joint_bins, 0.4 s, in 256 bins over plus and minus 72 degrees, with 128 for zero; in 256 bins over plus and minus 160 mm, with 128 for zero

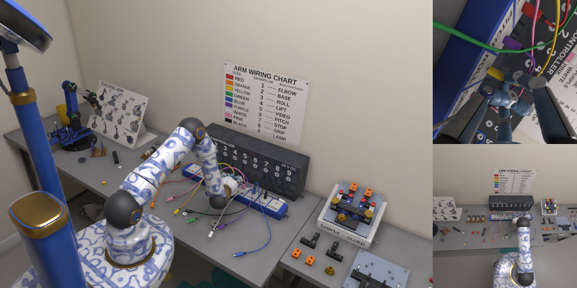R joints -3 62 -14 113 -29 -74 16, 660 23 878, 89 35 -29, 28 7 96, 14, tips 0 29 102, 7 2 143, -8 3 143. Torso joints 575. Base. Camera -372 -681 1841, 67 52 -53, 62 -79 1

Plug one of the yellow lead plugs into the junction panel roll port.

128 128 128 128 128 128 128 51 128 128 128 149 138 136 108 138 136 128 128 128 128
